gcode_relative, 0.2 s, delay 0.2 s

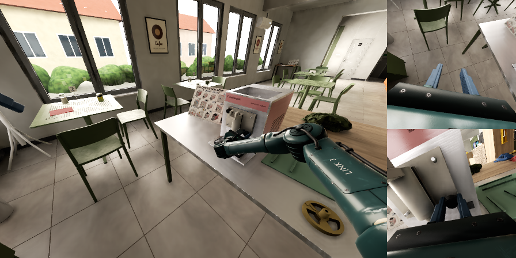R 639 -418 156, 49 -87 0, -86 -48 -15, 27. L 510 381 412, 64 0 -77, 0 -100 0, 43. Base. Camera 117 -18 527, 85 -18 -50, -20 -98 0

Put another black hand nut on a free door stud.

T1 G91 G1 X-0.1 Y0.0 Z-0.1 A0.7 B-2.1 C0.3 S0.0
